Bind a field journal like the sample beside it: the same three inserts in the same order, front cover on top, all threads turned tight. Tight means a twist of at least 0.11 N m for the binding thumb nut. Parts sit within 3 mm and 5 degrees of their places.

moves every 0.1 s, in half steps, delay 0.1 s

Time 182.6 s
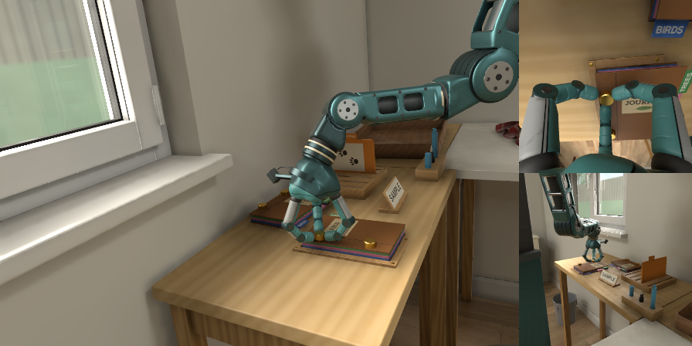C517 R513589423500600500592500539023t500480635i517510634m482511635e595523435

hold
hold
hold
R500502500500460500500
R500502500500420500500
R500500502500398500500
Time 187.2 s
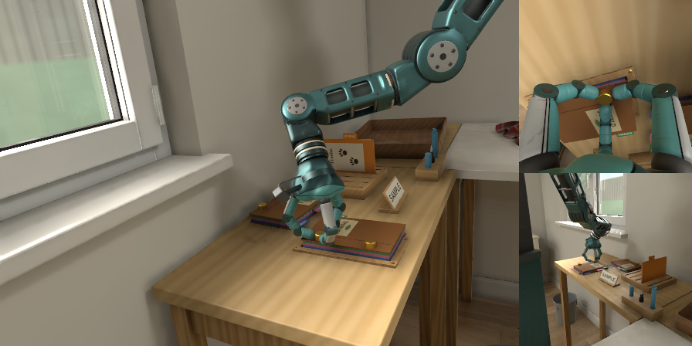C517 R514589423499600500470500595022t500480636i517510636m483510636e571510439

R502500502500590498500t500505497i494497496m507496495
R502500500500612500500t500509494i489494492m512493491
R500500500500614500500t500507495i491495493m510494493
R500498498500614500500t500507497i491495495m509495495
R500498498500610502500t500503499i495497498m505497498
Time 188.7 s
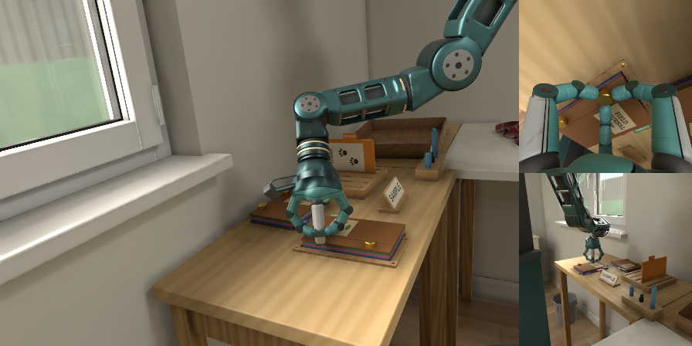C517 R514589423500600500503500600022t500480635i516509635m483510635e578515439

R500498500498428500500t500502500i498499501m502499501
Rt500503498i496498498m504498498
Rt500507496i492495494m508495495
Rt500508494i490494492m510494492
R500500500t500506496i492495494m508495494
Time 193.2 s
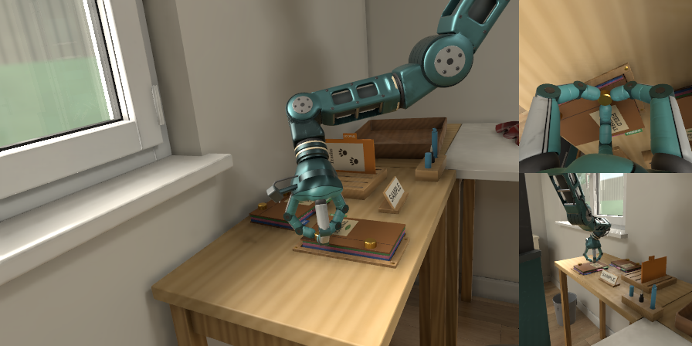C517 R513589423500600500508500600017t500483636i514508635m485509635e579516439

R500500498500612500500t500504498i494497497m506497497
R500498498500606502500t500501499i499499499m501499499
R500498498500592502500t500499500i501500500m499500500
R500500498500526502500t500498500i501501500m499501500
R500500500500452500500t500498500i502501500m498501500
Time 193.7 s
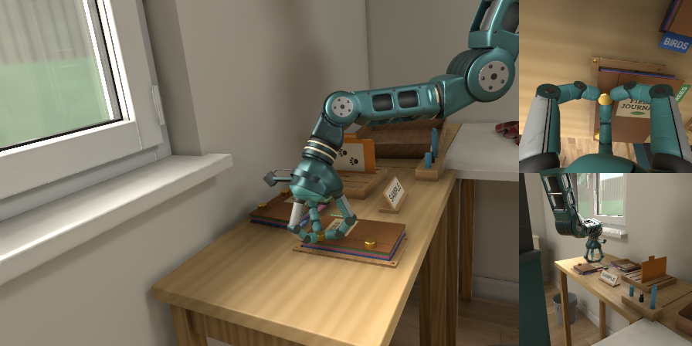C517 R514589423500600500586500550018t500482636i515509635m485509636e594523436

R500500502502408500500t500498500
R498500500500392500500
R498500500500386500500
R498498500500386500500t500501500i501500501m500500501
R500500500500386500500
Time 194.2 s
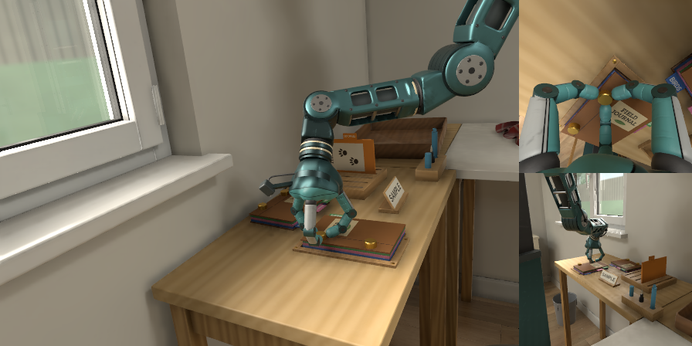C517 R514589423500600500529500596023t500480636i517510635m483510636e584518438

R498500500498388500500t500504498i496498498m504498498
R498498500498444500500t500503500i498499500m502499500
R500498500500534500500t500502499i497498499m503498498
R502500500500594498500t500505498i494497497m507496496
R502500500500614500500t500506496i492496495m509495494
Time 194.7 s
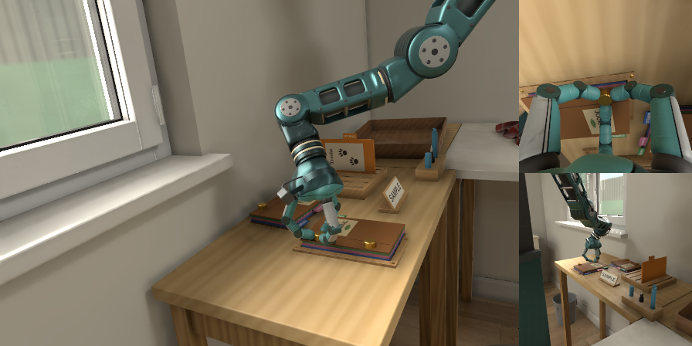C517 R513589423500600500475500597019t500482636i515509635m484509636e572511439

R502500500500616500500t500507496i491495494m510494494
R502500498500614500500i493496495m508495495
R500500498500610502500t500503499i496498498m504498498
R500500498500604502500t500499500i499500500m499500500
R498498498500586502500i501500500
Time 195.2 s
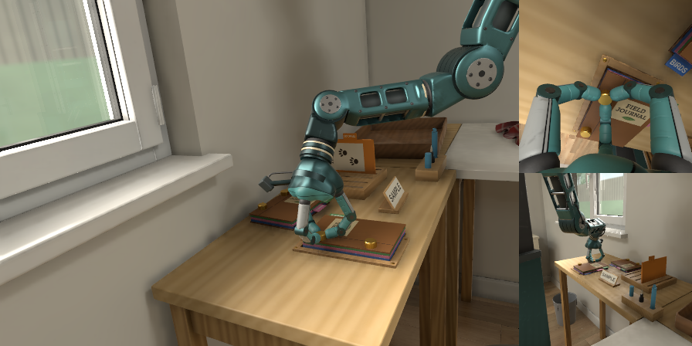C517 R514589423501600500570499572017t500483635i514508635m485508635e591522437

R498500498500548502500t500498500i502501500m498501500
Rt500498500i502501500
Rt500498500m499501499
hold
R500500500500484500500
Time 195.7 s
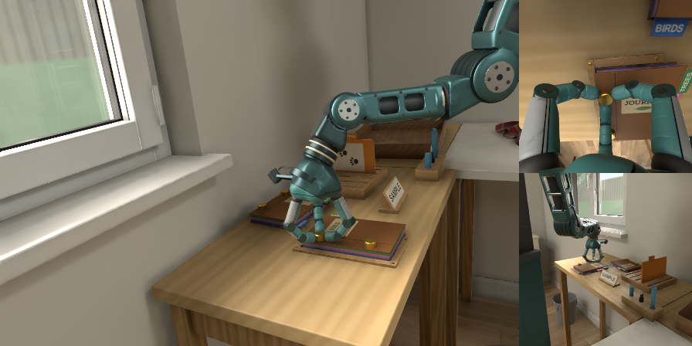C517 R513589423500600499592500539022t500480636i517510636m483510636e595523435

R502500500500448500500
R502500502500416500500
R498500502500398500500t500499500i501501500m499501501
R496498501500390502500
R498498500500386502500
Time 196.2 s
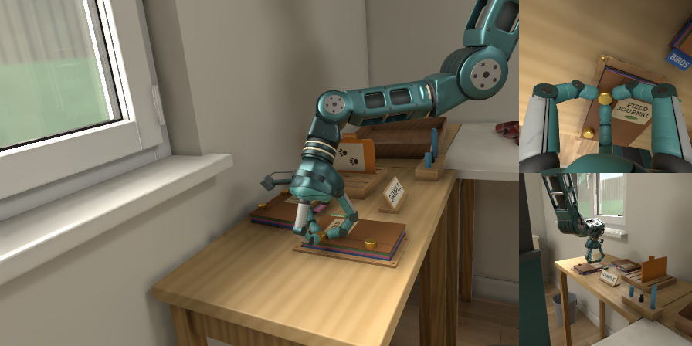C517 R514589423500600500559500581023t500480636i517510636m483510635e589521438

R498500500500386500500t500503501i498499501m501499501
R498500500500386500500t500501500i499499500m501499500
R500498500500402500500t500505497i494496496m507496496
R500498500500478500500t500503500i498499500m503498500
R500500500500562498500t500504498i495497497m505497497
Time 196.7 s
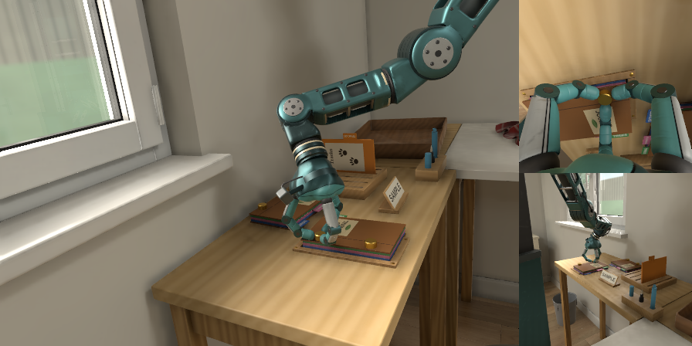C517 R514589423499600500464500593021t500481636i516509635m484509636e570509439

R502500500500606500500t500506497i492495496m509495495
R502500500500616500500t500508495i490494493m511494492
R502500500498616500500t500507496i491495494m509495493
R500500498498616500500t500505497i494496496m507496495
R500500498500610502500t500501499i498499499m502499499
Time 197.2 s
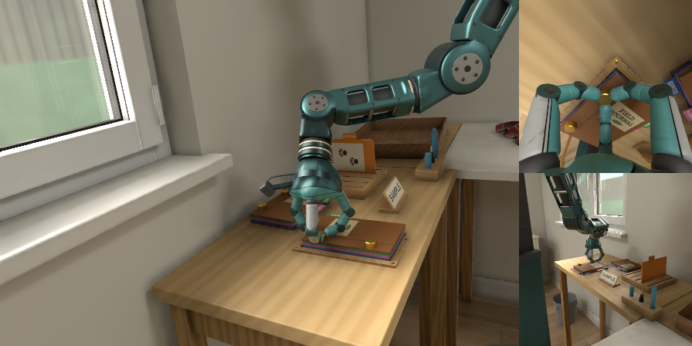C517 R514589423501600500543500590017t500483635i514508635m485509635e586519438

R500500498500600502500t500499500i500500501m501500500
R498500498500542502500i501500500m499500500
R498500498500466502500t500499500i502501500m499501500
R498502500502414502500t500498500m498501500
R498502502500394502500t500497500i502501500m498501500
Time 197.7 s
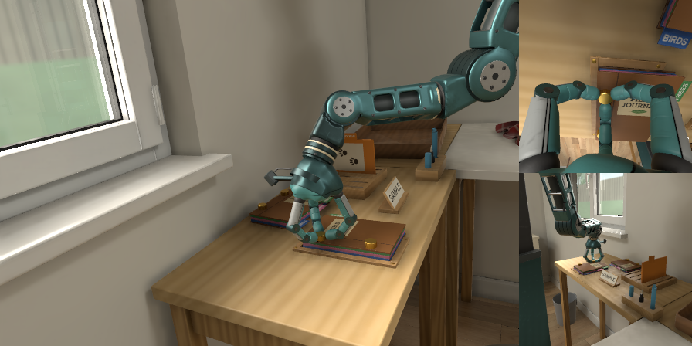C517 R514589423500600500580500559020t500481635i516509635m484509635e593523436

R498500502500388500500i502501500
R498498500500386500500t500499500
R498498500500386500500t500505501i497498501m503498501
R498498500500386500500i497498501
R500498500498428500500t500505501
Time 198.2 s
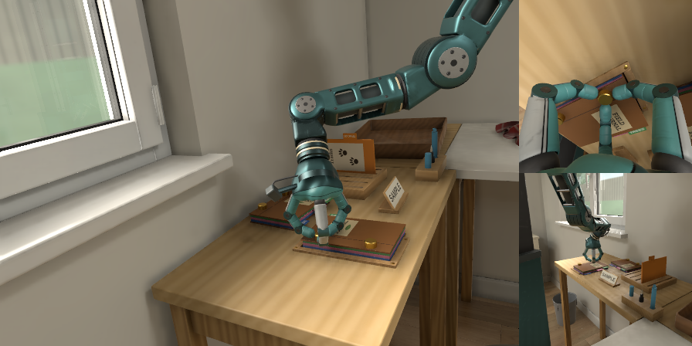C517 R514589423500600500493500600023t500479636i517510636m483510636e576514439

R500500500498516500500t500501499i499499499m502499499
R500500502500586500500t500504496i494496495m508495494
R502500500500612500500t500507494i490494492m512493491
R502500500500614500500
R500500498500614500500t500508495i489494493
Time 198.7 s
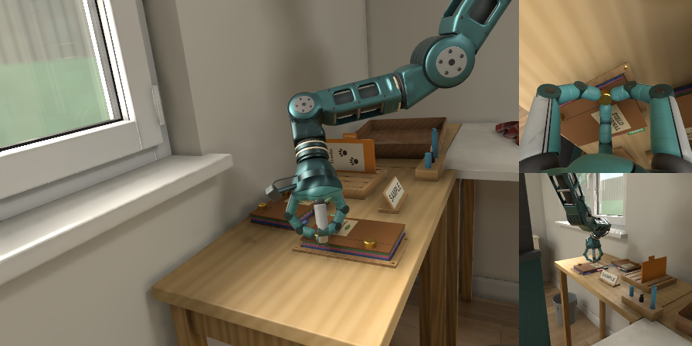C517 R513589423500600500511500599017t500483635i514508635m486508636e580516439

R500498498500612500500t500504498i494497497m506496496
R500498498500606502500t500501500i499500500m501500500
R498498498500582502500t500499500i501500500m499500500
R500498500500512502500t500498500i502501500m499501500
R500500500502440502500t500497499i502501499m498501499
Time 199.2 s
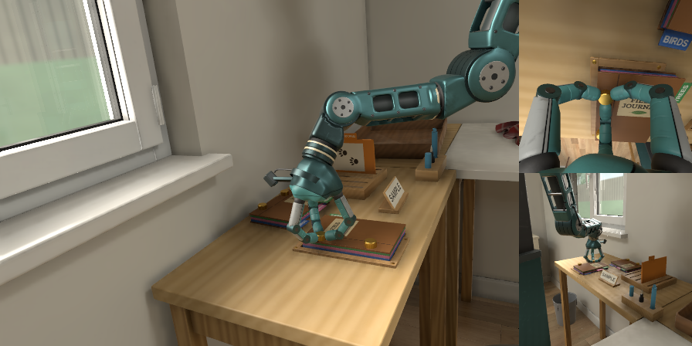C517 R514589423501600499587500549018t500483636i515509636m485509636e594523436

R500502502502402500500t500497499i502501499m498501499
R498500500500390500500t500497500m498501500
R498498500498388500500t500499500m498501500
R498500500500386500500t500502501i500500501m501500501
R498500500500386500500t500505501i497498502m503498501
